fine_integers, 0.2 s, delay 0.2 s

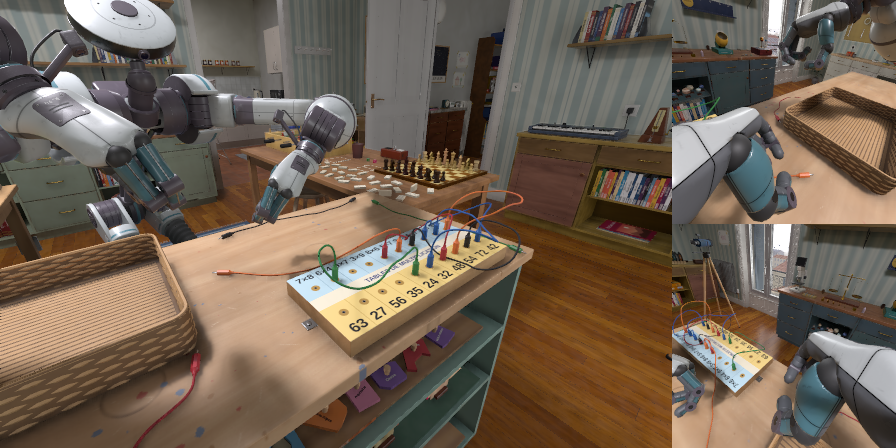R 775 -287 229, -1 41 -91, 100 1 -1, 11, tips 24 36 133, 26 80 135, 9 54 93. L 705 -75 120, -48 -39 -78, -65 76 3, 11, tips 24 -36 134, 26 -81 135, 9 -54 93. Camera 1193 -467 372, -53 74 -41, 82 58 -2
77542,-28669,22930,-19751,-19962,-4147,1122,2403,3563,13328,2586,8039,13532,861,5409,9291,70474,-7546,11979,8787,-23316,2676,1127,2402,-3565,13355,2587,-8056,13516,857,-5408,9330

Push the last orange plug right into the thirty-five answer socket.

76576,-30721,23040,-19539,-19321,-4861,1110,2400,3520,13321,2562,8085,13527,858,5453,9309,69016,-12380,4892,6905,-23558,2202,1139,2404,-3571,13354,2579,-8019,13512,856,-5413,9345
